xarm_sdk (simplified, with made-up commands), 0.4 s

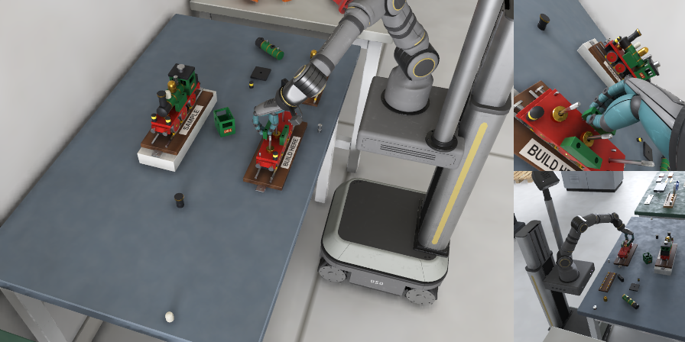R 406 364 107, 1 -5 -100, 100 -1 1, 6, tips 13 30 105, 20 49 105, 5 48 106. Base. Camera 117 1343 1061, 21 -64 -74, -95 -30 -1
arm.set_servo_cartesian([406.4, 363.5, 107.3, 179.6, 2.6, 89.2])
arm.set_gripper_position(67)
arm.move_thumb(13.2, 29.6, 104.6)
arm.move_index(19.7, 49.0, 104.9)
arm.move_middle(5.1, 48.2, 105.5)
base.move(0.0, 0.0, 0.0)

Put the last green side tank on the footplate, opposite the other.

arm.set_servo_cartesian([407.3, 363.4, 96.6, 179.6, 2.6, 89.2])
arm.set_gripper_position(0)
arm.move_thumb(13.7, 45.5, 98.7)
arm.move_index(18.5, 41.9, 102.4)
arm.move_middle(4.3, 39.3, 100.7)
base.move(0.0, -0.1, 0.0)
